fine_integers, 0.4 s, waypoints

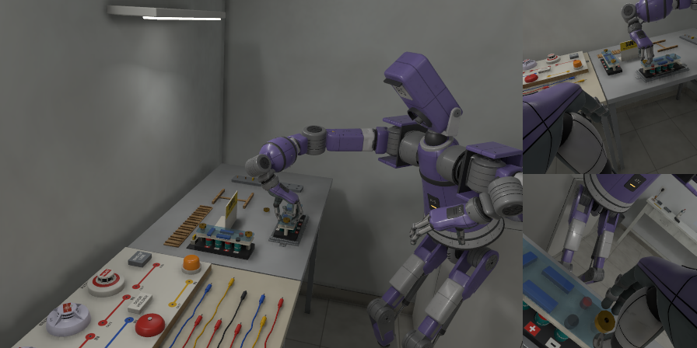R 519 -207 909, -2 2 -100, -83 55 3, 32, tips 15 23 124, 23 70 126, 6 71 125, -10 40 66. L 361 297 1062, -27 -32 -91, -76 65 0, 96, tips 15 12 123, 21 -106 124, 4 -106 125, -13 -107 122. Base. Camera 1234 985 1582, -42 -84 -35, -90 43 5
51909,-20656,90905,14780,-27626,-420,3215,1533,2328,12408,2332,7013,12582,598,7073,12548,-1014,4010,6583,36114,29731,106217,11519,-24816,2570,9600,1502,1200,12308,2110,-10567,12423,398,-10621,12530,-1253,-10690,12154,0,0,0

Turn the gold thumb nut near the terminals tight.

52006,-20832,90930,17238,-26011,-200,3269,1544,2323,12409,2378,7054,12587,596,7072,12544,-1012,3997,6556,36085,29745,106250,11517,-24811,2582,9600,1501,1200,12308,2111,-10567,12423,399,-10621,12530,-1255,-10690,12154,7,-5,-1
